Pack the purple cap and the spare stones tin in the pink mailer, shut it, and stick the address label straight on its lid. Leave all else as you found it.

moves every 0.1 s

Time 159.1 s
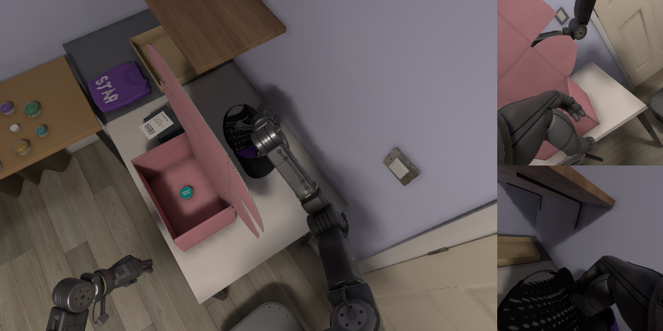C566 R505726390467588533540481590000t514528603i518541605m504538605r490537601l476586587e556722300 L424741270506600504421508439035t513484604i520437605m506437605r492466556l482467550e399708182

B499505494
B499505494
B499505494
B499505494
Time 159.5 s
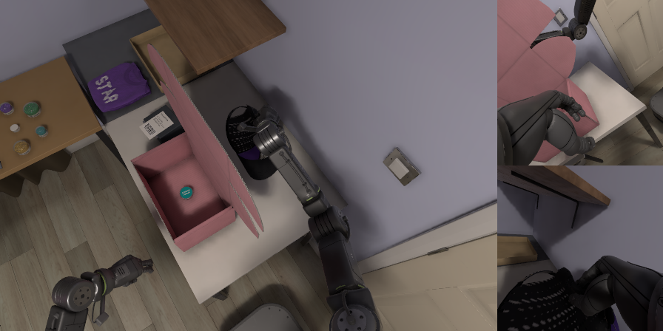C566 R508726389468588534542481589000t514528603i518541605m504538605r490537601l476586587e556722298 L424741270506600504420508440035t513484604i520437605m506437605r492466556l482467550e397708183

B500505495
B500504495
B499504495
B499503496
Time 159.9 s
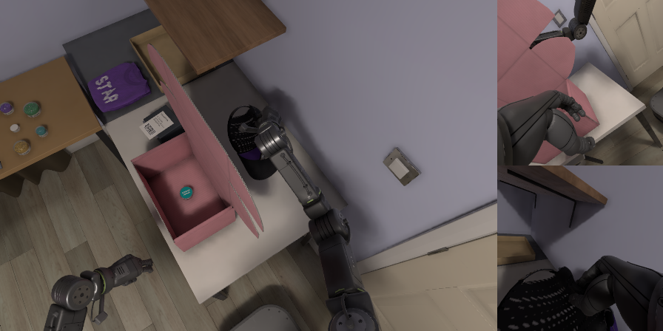C566 R509726388468588535543481588000t514528603i518541605m504538605r490537601l476586587e557722296 L424741270506600504419508441035t513484604i520437605m506437605r492466556l482467550e396708183

B500503496
B500503497
B499503497
B499502498
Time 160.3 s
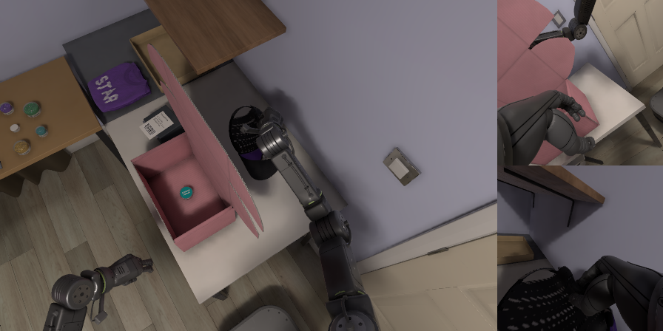C566 R510726387469588535544481588000t514528603i518541605m504538605r490537601l476586587e557722295 L424741270506600504419508442035t513484604i520437605m506437605r492466556l482467550e395708184

B500501498
B500501498
hold
hold
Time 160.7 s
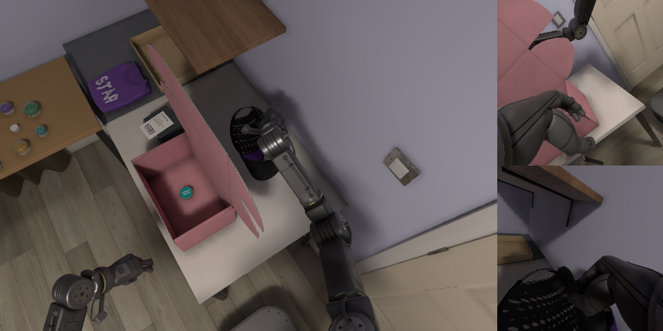C566 R511726386469588535544481588000t514529603i518541605m504538605r490537601l476586587e557722294 L424741271506600504418508443035t513484604i520437605m506437605r492466556l482467550e395708184

hold
B500501499
hold
B500501499
